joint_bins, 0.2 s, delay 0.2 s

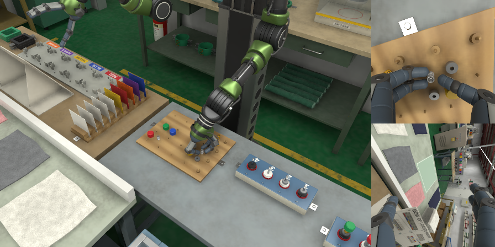R joints 14 15 117 0 -109 0, 648 -363 402, 87 -22 -44, 43 -11 90, 126, tips 0 -75 146, 12 74 147, -12 74 147. L joints 0 -2 80 20 -42 148, 503 192 6, 0 0 -100, 93 -37 0, 14, tips 0 16 129, 12 -16 130, -12 -15 130. Torso joints 819. Base. Camera 1138 626 897, -56 -45 -69, -61 79 -1

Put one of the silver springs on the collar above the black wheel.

128 128 128 128 128 128 255 128 128 128 128 128 128 128 128 128 128 128 128 128 128 128 9 128 124 128 128 132 128 128 131 129 128 128 128 128
